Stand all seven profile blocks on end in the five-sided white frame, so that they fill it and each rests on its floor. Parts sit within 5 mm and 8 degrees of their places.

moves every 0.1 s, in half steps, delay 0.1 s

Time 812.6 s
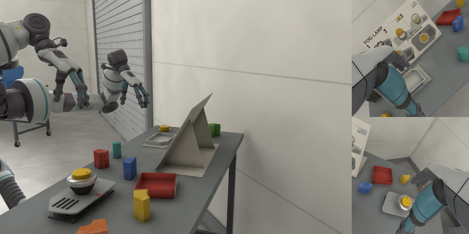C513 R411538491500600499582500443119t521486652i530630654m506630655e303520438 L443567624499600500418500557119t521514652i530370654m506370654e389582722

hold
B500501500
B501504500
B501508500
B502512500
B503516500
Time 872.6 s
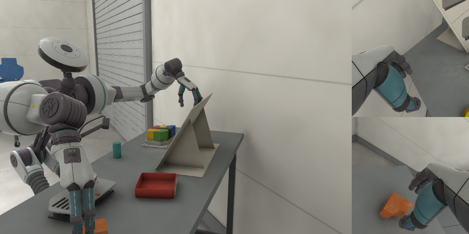C513 R445590401500600500535500406076t522509654i530606655m506606655e335541484 L517580683500600500413500549066t521486653i530398655m506399654e444577784

R500526500t500505500i500496500m500495500e497504499
R500536500t500508500i500492500m500492500e497504499
R500534500t500510500i500490500m500490500
R498530501t499510500i500490500m500489500
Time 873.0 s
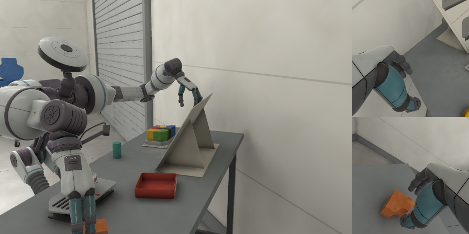C513 R445597401500600500535500406061t522517654i530598655m506598655e335542483 L517580683500600500413500549066t521486653i530398655m506399654e444577784

R500518500t499510500i500490500m500489500
R500510500t500509500i500489500m500489500
Rt500510500i500489500m500489500
Rt500510500i500494500m500495500
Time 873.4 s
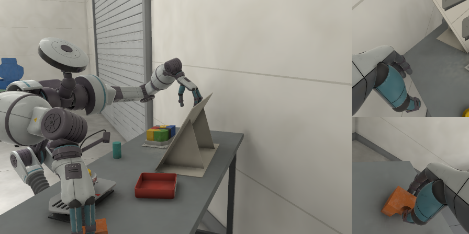C513 R445600401500600500535500406035t521529654i530585655m506584655e335544483 L517579683500600500413500549066t521486653i530398655m506399654e444577784

Rt500500499i500494500m500495500
Rt501505498i500494498m500498499
Rt501513497i500490497m500496498
Rt502521495i500489496m500496497
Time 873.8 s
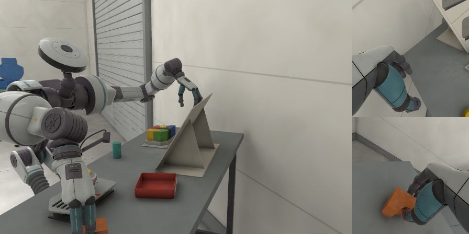C513 R445600401500600500535500406032t521529653i530581655m506582654e335544483 L517580683500600500413500549066t521486653i530398655m506399654e444577784

hold
R498494501t502520495i499488497m500493498
R500472500
R501448506498498501500
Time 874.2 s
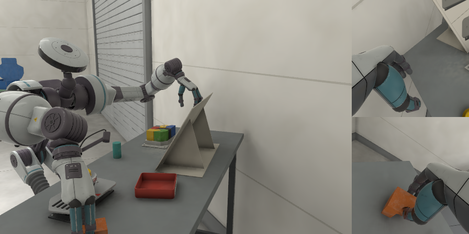C513 R445598401500600500535500406030t521531653i529582655m506582654e335543483 L517580683500600500413500549066t521486653i530398655m506399654e444577784

R506438536498488501500
R509444569500476500500e462472500
R513458590502470499500
R515472601502468499500
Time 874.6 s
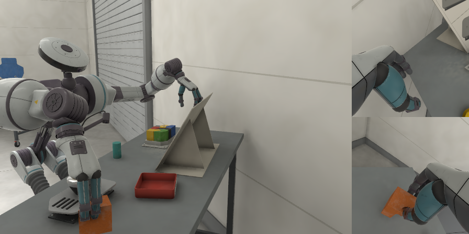C513 R447586414500600499548499412030t521531653i529582655m506582654e328538483 L517579683500600500413500549066t521486653i530398655m506399654e444577784

R516484607503468501500
R517484609503468501500e465490500
R517482609503468501500e471488502
R517480609502468499500e477494500
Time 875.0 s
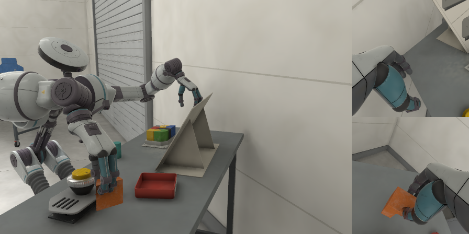C513 R450582437500600499567499426030t521531653i529582655m506582654e320536483 L517580683500600500413500549066t521486653i530398655m506399654e444577784

R515484608503470501500e484496500
R516486607503470501500e487496501
R517488609503468501500e494494501
R518490611503468501500e498496501
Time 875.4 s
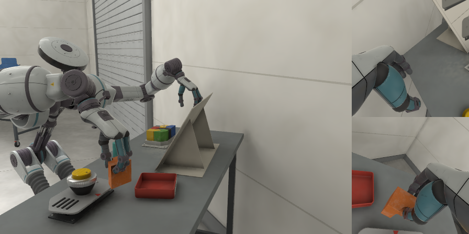C513 R454579459500600499582499443030t521531653i529582655m506582654e317535483 L517580683500600500413500549066t521486653i530398655m506399654e443577784

R517490612503468501500e503498501
R517492609503468501500e505496501
R517494609503468501500e508492502
R518494611503468501500e515492502
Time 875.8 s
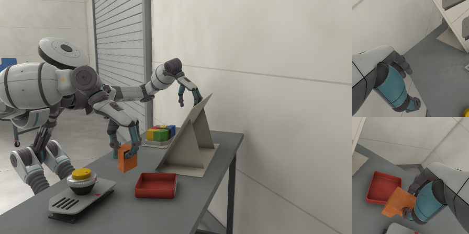C513 R457577483500600499593500463030t521531653i529582655m506582654e319534484 L517579683500600500413500549066t521486653i530398655m506399654e444577784

R518496611503468501500e517496501
R518498611503468501500e524498502
R518498611503468501500e527496502
R518500611503468501500e533496504
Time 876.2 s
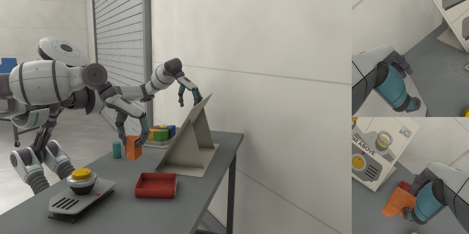C513 R461576506500600499599500486030t521531653i529582655m506582654e324533484 L517579683500600500413500549066t521486653i530398655m506399654e443576784

R517500609503470501500e535496504
R517500612503470501500e541496506
R518496611502468499500e542492507
R517498609502468499500e546490510
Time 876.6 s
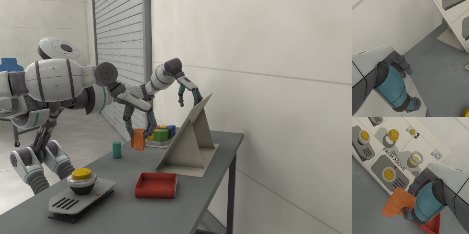C513 R464576530500600499600500509030t521531653i529582655m506582654e332531486 L517579683500600500413500549066t521486653i530398655m506399654e444577784

R517498609503468501500e551492511
R517500609503468501500e554496512
R517500609503470501500e560498515
R517498609503470501500e564500517
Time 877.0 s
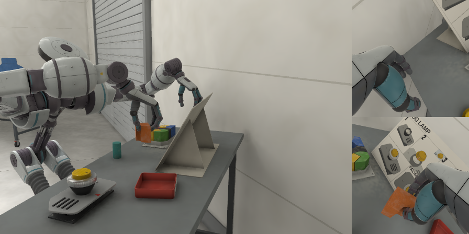C513 R468576553500600499595501532030t521531653i529582655m506582654e344529489 L517580683500600500413500549066t521486653i530398655m506399654e443577784

R517496609502468499500e567496522
R517498609502468499500e568498524
R517498609502470499500e574498530
R517498609501470502500e575500531
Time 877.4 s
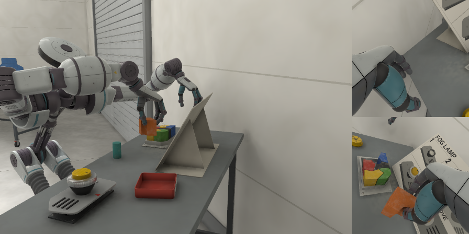C513 R472576577500600499585500553030t521531653i529582655m506582654e359528494 L517579683500600500413500549066t521486653i530398655m506399654e444577784

R517498609501470502500e577504535
R517498609502468499500e578504539
R516498607502468499500e577506542
R516496607502470499500e579506548
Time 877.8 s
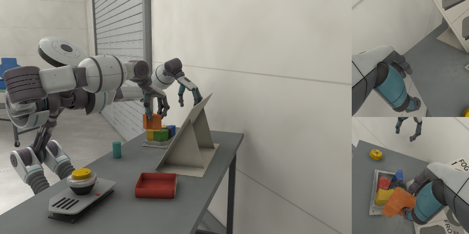C513 R475575600500600499570501571030t521531653i529582655m506582654e376529503 L517579683500600500413500549066t521486653i530398655m506399654e443576784

R517498609502470499500e578510551
R517498609502470499500e579512557
R517498609501470502500e581514563
R517504604500468500500e578516567
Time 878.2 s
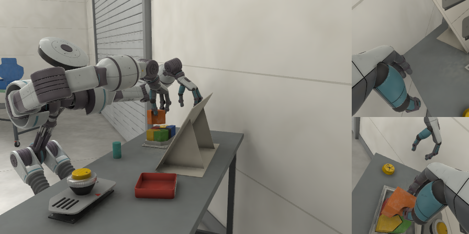C513 R479575623499600499553501585030t521531653i529582655m506582654e394531516 L517580683500600500413500549066t521486653i530398655m506399654e444577784

R514530592502468499500e570528560
R512558573502472499500
R506568541502480499500
R501560513502488499500
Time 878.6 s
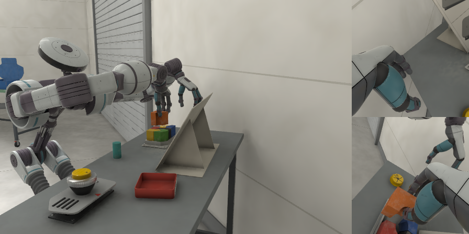C513 R481585639500600499534501594030t521531653i529582655m506582654e406539526 L517580683500600500413500549066t521486653i530398655m506399654e444577784

R498536501500494500500
R499512498500498500500
hold
hold
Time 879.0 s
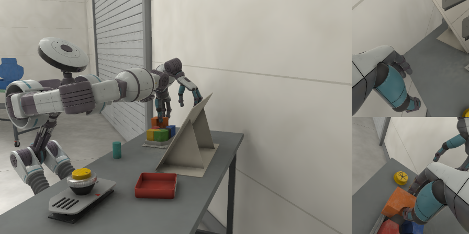C513 R481589639500600499532501595030t521531653i529582655m506582654e407543526 L517579683500600500413500549066t521486653i530398655m506399654e444577784

Rt501518496i500487496
hold
hold
hold
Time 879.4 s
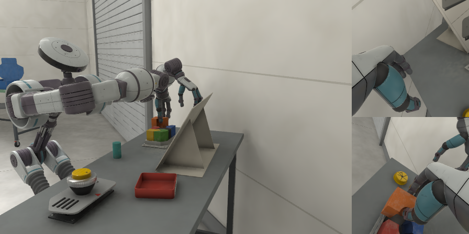C513 R481590639500600500532501595030t521530653i529581654m506582654e407543526 L517580683500600500413500549066t521486653i530398655m506399654e444577784

R503502493
R507506489501502502500
R509510485e497506495
R508514486501502502500e498504497
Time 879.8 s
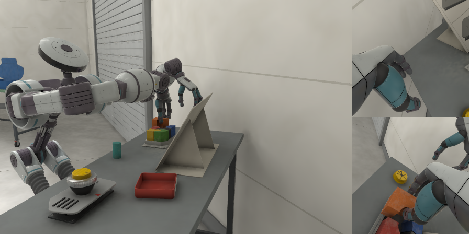C513 R482591637499600500532500595030t521530653i529581654m506581654e406544525 L517580683500600500413500549066t521486653i530398655m506399654e444577784

R505512490
R501512495
R501514497
R500518500
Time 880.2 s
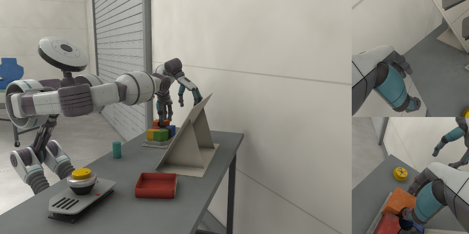C513 R483594636498600500533500594030t521530653i529581654m506581654e406546524 L517580683500600500413500549066t521486653i530398655m506399654e443577784

R500518500
R500518500
R498518501
R498518501t504519495i500489497
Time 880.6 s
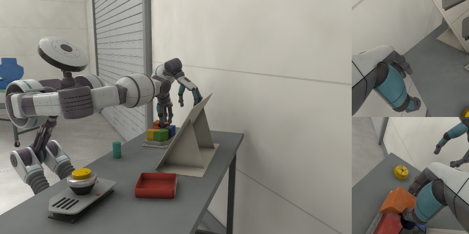C513 R483596635499600501533500594030t519530653i529581654m506582655e406548524 L517579683500600500413500549066t521486653i530398655m506399654e443577784

R497516502
R497516502
hold
Rt506519496
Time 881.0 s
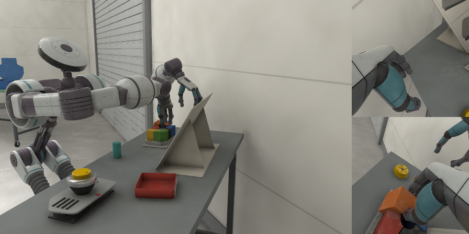C513 R484598635499600501533500594030t518530653i530580654m506582655e406548524 L517580683500600500413500549066t521486653i530398655m506399654e443577784

hold
hold
R495494503e497488499
R495480503e499482503
R497470502e500482504
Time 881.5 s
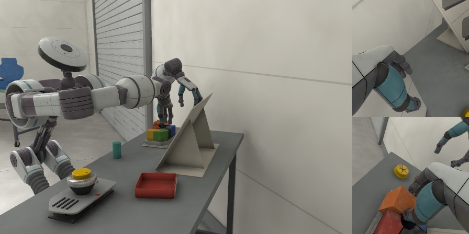C513 R483596636498600500533500594030t521530653i530581654m506581654e406546524 L517580683500600500413500549066t521486653i530398655m506399654e443577784

R498466501e500484504
R500476500e498488501
Re501496502
hold
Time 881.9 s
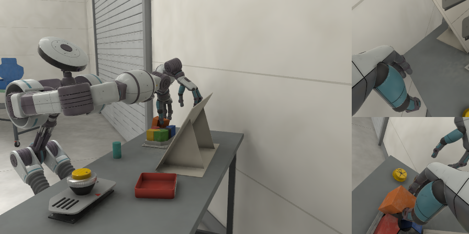C513 R483591636499600500533500594030t522530653i530581654m506581654e406544524 L517580683500600500413500549066t521486653i530398655m506399654e443577784

hold
hold
hold
hold
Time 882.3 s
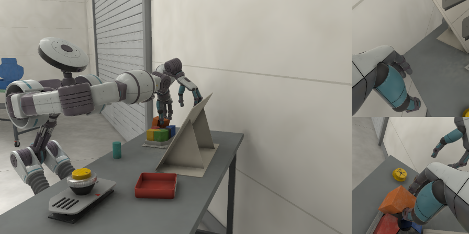C513 R483591636498600500533500594030t522530653i530581654m506581654e406544524 L517580683500600500413500549066t521486653i530398655m506399654e444577784

hold
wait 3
R501498502496500493500
R500496504493498485500
R500496507490498480500
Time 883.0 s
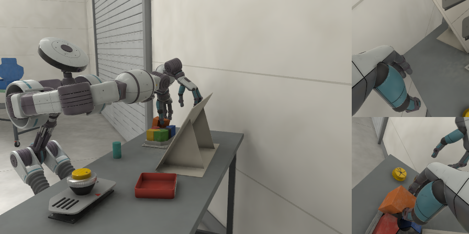C513 R484591636504600498533501595030t522530653i530581654m506581654e405542524 L517580683500600500413500549066t521486653i530398655m506399654e444577784

R500498507489498478500e490464499
R501498506492500479500
R500498504492500484500
hold
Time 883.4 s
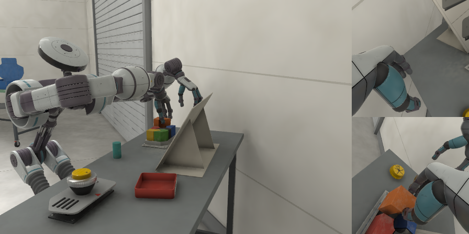C513 R484591637518598491532503595030t522530653i530581654m506581654e404536524 L517580683500600500413500549066t521486653i530398655m506399654e443577784

hold
hold
R500500500
hold
hold
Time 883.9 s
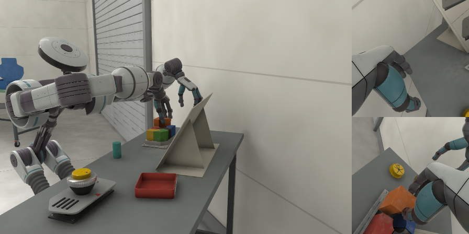C513 R484591637519598490532503595030t522530653i530581654m506581654e404536525 L517580683500600500413500549066t521486653i530398655m506399654e443577784

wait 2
R502500499
hold
R501500502
hold
R500500500
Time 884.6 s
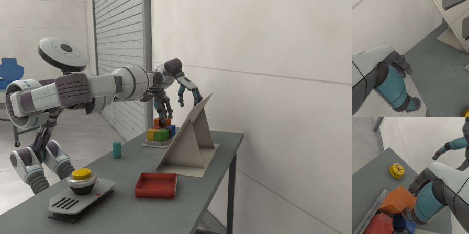C513 R485591637519598491532503595030t522530653i530581654m506581654e404536525 L517580683500600500413500549066t521486653i530398655m506399654e443577784

hold
R500502496
R502506492
R504508491
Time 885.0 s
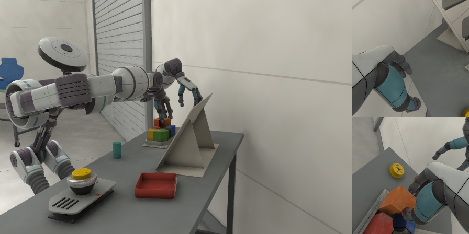C513 R485591637519598490532503595030t522530653i530581654m506581654e404536524 L517580683500600500413500549066t521486653i530398655m506399654e443577784

R502508492500498500500
R501508495
R501510497
R502514499
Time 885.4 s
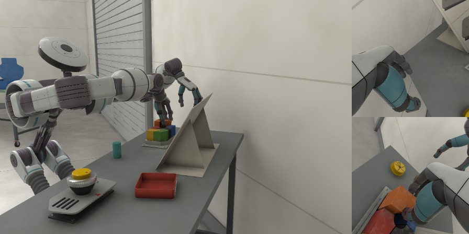C513 R485593635519598491531503595030t522530653i530581654m506581654e404538523 L517580683500600500413500549066t521486653i530398655m506399654e443577784

R500516500
R500518500
R500518500
R498516501e500500500
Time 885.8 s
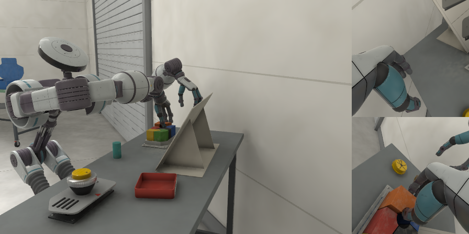C513 R485597635519598491531503595030t522530653i530581654m506581654e404540523 L517580683500600500413500549066t521486653i530398655m506399654e443577784

R498510501
R498506501
R498506501
Rt501519496
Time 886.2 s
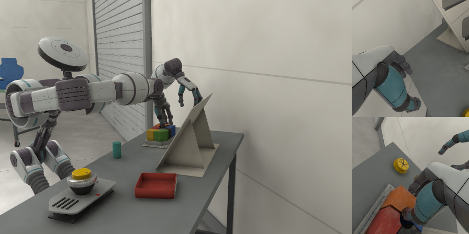C513 R485599635519598491531503595030t522530653i530581654m506581654e404540523 L517580683500600500413500549066t521486653i530398655m506399654e443577784

R500500500
R500500500
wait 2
Rt501510498i500494499m500497499
R500502500t501500500i500499500m500499500
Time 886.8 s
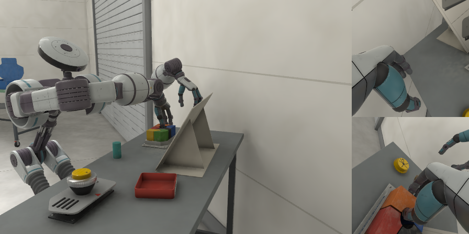C513 R485599635519598491531503595030t521530653i530581654m506581654e404540523 L517580683500600500413500549066t521486653i530398655m506399654e443577784

Rt500499500i500501500m500501500
hold
Rt500500499i500501500m500501500
R500500500t500499500i500501500m500501500
R500496500t500496500i500505500m500506500
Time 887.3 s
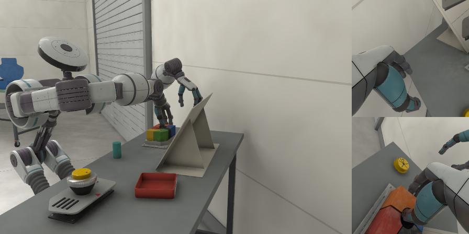C513 R485599635519598491531503595035t521527653i530583655m506583654e404541523 L517580683500600500413500549066t521486653i530398655m506399654e443577784

R500488500t500492500i500510500m500510500
R500470500t500491500i500512500m500512500
R497452495t500490500i500512500m500512500
R478448469501500502500t500490500i500511500m500511500e472478477
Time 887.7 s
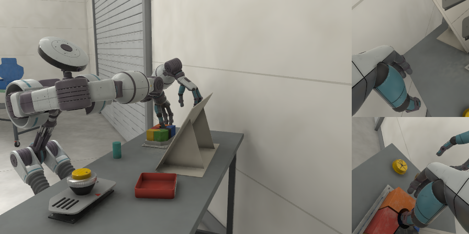C513 R485593635519598491531503595058t521518653i530596655m506596655e403538523 L517580683500600500413500549066t521486653i530398655m506399654e443576784

R456456440501498506500t500491500i500510500m500510500e448486450
R441470419504498507500t500495500i500506500e433504433
R438482409504498507500e426516428
R435492406504498510500e421520429
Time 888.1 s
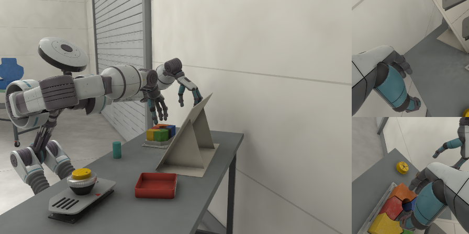C513 R474587620516598493530502595075t521510653i530606655m506606655e390538510 L517579683500600500413500549066t521486653i530398655m506399654e443577784

R435492409504498510500e418516435
R435492409504498510500e416520439
R434492407502498511500e413520443
R434494407502498511500e415524449
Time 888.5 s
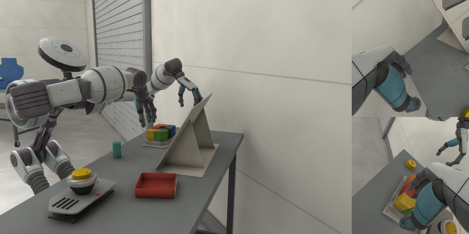C513 R460585600510599496528501596075t521510653i530606655m506606655e372542497 L517580683500600500413500549066t521486653i530398655m506399654e443577784

R435498409502498508500e414526454
R435506409502498508500e411528458
R434514407502498511500e409526462
R435522409502498511500e409530466
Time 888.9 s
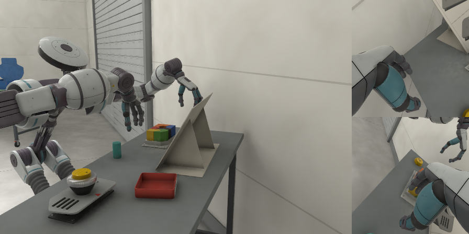C513 R445585581506600498527500596075t521510653i530606655m506606655e352548487 L517580683500600500413500549066t521486653i530398655m506399654e443577784

R440526413504498510500e413526473
R448524426502498508500
R458520443500498507500
R478514469
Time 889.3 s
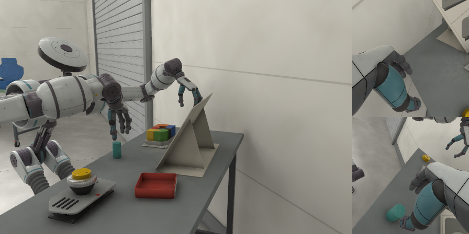C513 R434590565501600500526500597075t521510653i530606655m506606655e336554482 L517579683500600500413500549066t521486653i530398655m506399654e444577784

R494506490
hold
hold
hold
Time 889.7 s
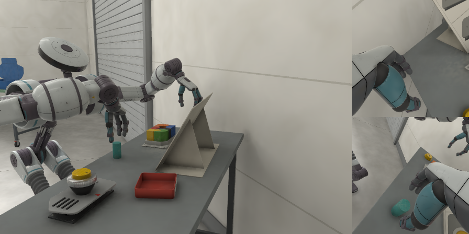C513 R433591564500600499525501597075t521510653i530606655m506606655e335554482 L517580683500600500413500549066t521486653i530398655m506399654e444577784

hold
hold
R498512501t500504500i500498500m500498500
R496522505502500499500t500507500i500495500m500495500
R497528502t500510500i500492500m500492500
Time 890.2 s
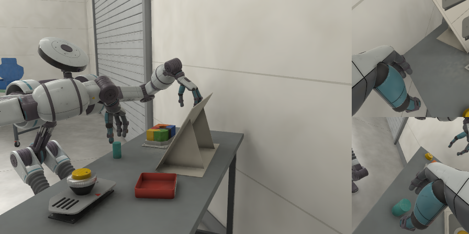C513 R433593564500600500525500597070t521513653i530604655m506604655e335555482 L517580683500600500413500549066t521486653i530398655m506399654e444577784

R498530501t500511500i500490500m500490500e495508499
R498526501t500511500i500489500m500489500
R500516500t500509500i500489500m500489500
R500508500t500509500i500489500m500489500
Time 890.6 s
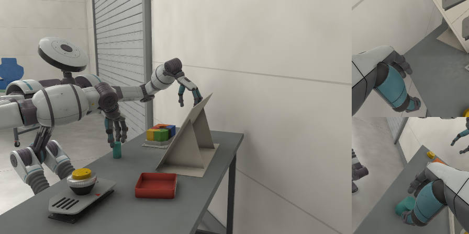C513 R432598564500600500525500597044t521526653i530590655m506590655e334557482 L517580683500600500413500549066t521486653i530398655m506399654e444577784

Rt500509500i500489500m500489500
Rt500509500i500494500m500495500
Rt500498500i500499500
Rt501504499i500496499m500499499
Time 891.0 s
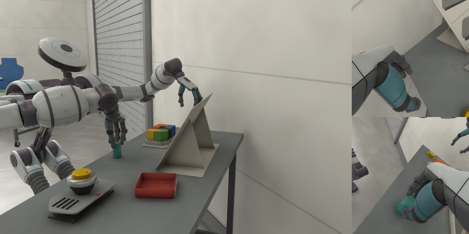C513 R432598564500600500525500597031t521531654i530583655m506583655e334557481 L517580683500600500413500549066t521486653i530398655m506399654e444577784

Rt501510497i500492497m500497498
Rt502515496i500490497m500496498
hold
R500496500t501514497i499490498m501495499
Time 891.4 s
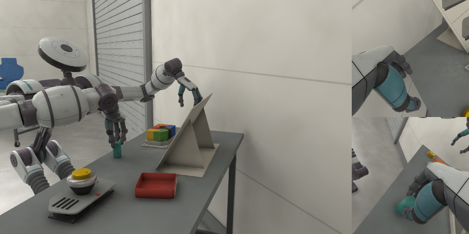C513 R432598564500600500525500597028t522533653i530582654m505581654e334557481 L517580683500600500413500549066t521486653i530398655m506399654e444577784

R500474500
R505448504i499489497
R518430522e534462510
R533428543e556456515
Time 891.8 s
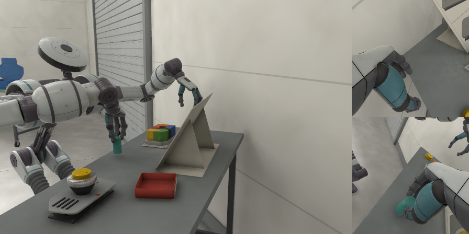C513 R434589566501600500525500597028t521532653i530581654m506581654e337553482 L517579683500600500413500549066t521486653i530398655m506399654e444577784

R550436563501498502500e579460522
R559450574e594460531
R563464581e594466534
R564472583e595470540
